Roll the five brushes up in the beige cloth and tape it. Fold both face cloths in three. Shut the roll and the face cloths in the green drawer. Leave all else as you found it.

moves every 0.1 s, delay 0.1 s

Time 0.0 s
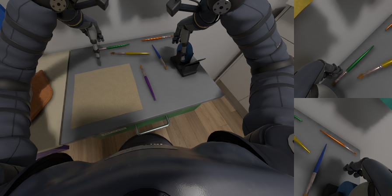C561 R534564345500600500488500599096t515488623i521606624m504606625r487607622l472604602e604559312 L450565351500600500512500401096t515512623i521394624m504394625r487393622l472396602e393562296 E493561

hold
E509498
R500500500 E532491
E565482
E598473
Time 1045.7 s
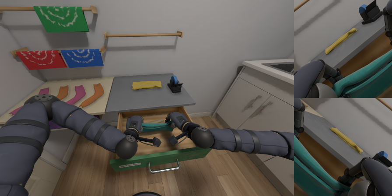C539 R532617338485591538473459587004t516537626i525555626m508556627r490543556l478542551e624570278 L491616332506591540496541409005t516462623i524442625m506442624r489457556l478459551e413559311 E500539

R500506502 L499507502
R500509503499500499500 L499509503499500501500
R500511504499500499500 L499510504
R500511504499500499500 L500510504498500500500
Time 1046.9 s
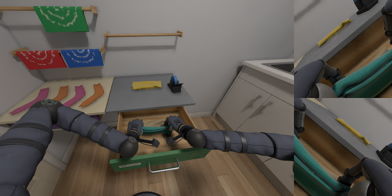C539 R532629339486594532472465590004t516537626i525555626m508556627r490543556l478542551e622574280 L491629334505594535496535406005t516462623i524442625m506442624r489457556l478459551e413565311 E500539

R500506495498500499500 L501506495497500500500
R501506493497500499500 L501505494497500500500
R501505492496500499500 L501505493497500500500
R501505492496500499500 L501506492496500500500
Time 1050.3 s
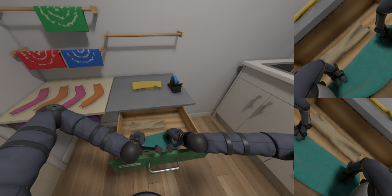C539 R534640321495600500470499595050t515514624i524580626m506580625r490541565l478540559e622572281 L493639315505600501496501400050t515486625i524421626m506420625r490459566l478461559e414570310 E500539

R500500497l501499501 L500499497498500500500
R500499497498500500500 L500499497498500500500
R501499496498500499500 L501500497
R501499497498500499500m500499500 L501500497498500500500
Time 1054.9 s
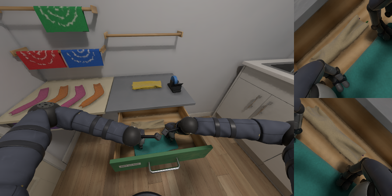C539 R534639327500598482470517594019t515530625i524564625m506564626r490540566l479539560e617568289 L493639317505598482496483402019t515470624i524436625m506436625r490460567l478461559e411567310 E500539

R501500492499500499500 L501500495499500500500
R501500492 L501500494
R501500492499500500500 L501500494499500500500
R501500492m500500499 L501500494
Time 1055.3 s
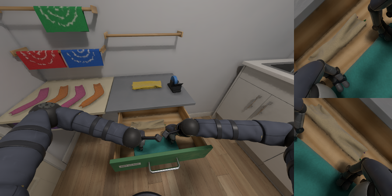C539 R534639324501598481470518594019t515530625i524564625m506564626r490540566l479539560e618568288 L493639315505598481496481402019t515470624i524436625m506436625r490460567l478461559e412567310 E500539

R501500492499500500500 L500500495499500500500
R501500493499500499500 L500500495
R501500494 L500500496499500500500
R500500495499500500500m500500501 L501500496
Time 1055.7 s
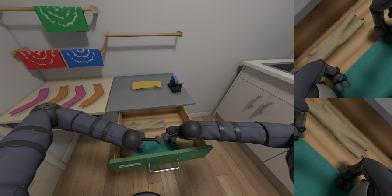C539 R535639320502598480471520594019t515530625i524564625m506564625r490540566l479539560e618569287 L494639313505598480496480402019t515470624i524436625m506436625r490460567l478461559e412568310 E500539

Re500496501
hold
hold
hold
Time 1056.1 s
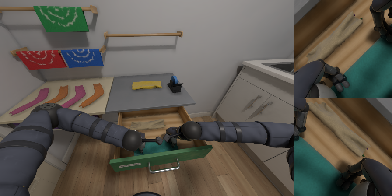C539 R535639319501598479471520593019t515530625i524564625m506564625r490540566l479539560e618568287 L494639312505598479496480402019t515470624i524436625m506436625r490460567l478461559e412568310 E500539

R500499500 L500498500
R500497500 L500496501
R500493501501500500500 L499493502501500500500e500492501
R500491501502500500500 L499491502
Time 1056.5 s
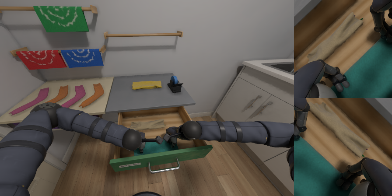C539 R535638319501598479471520593019t515530625i524564625m506564625r490540566l479539560e618567287 L494637312505598480496480402019t515470624i524436625m506436625r490460567l478461559e412566310 E500539

R500490501502500501500 L500490502502500500500
R500490502502500501500 L500491503502500500500
R500492502 L500493502
R500495500 L499495501501500500500
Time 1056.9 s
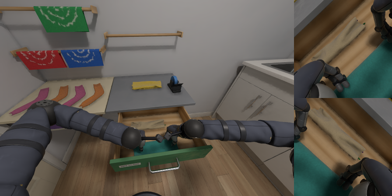C539 R534634320500598482470517594019t515530625i524564625m506564625r490540566l479539560e619566287 L494633313505598482495482402019t515470624i524436625m506436625r490460567l478461559e412564310 E500539

L499497501
R500499500
hold
hold
R500495501501500500500t500496500i500504500m500504500 L500495501501500500500t500505500i500496500m500496500
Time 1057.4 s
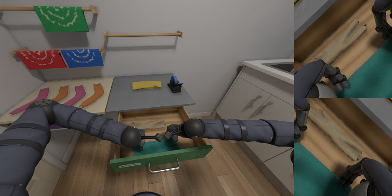C539 R535633320500598482470517594019t515530625i524564625m506564625r490540566l479539560e619565286 L493633314505598483495483402019t515470624i524436625m506436625r490460567l478461559e411564310 E500539

R499489503502500501500t500488500i500512500m500512500 L500489503502500500500t500512500i500488500m500488500
R499481505503500502500 L499481506503500500500
R499473507505500502500 L499474509505500499500i500493500m500493500
R499469509506500502500 L498468512506500499500e495479499
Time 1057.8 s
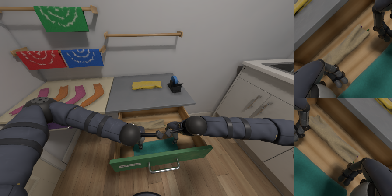C539 R534625323498599487470512595041t515519625i524575626m506575626r490540566l479539560e620563285 L493625316506599488495488401041t515481624i524425625m506424625r490460567l478461559e410560310 E500539

R498467510506500503500e503486497 L498467512506500499500e495478497
R498469513505500503500 L498469515506500499500e494479497
R497471517505500502500 L498472519506500499500e493483496
R497477523505500501500e497491503 L497477524505500500500e493487496
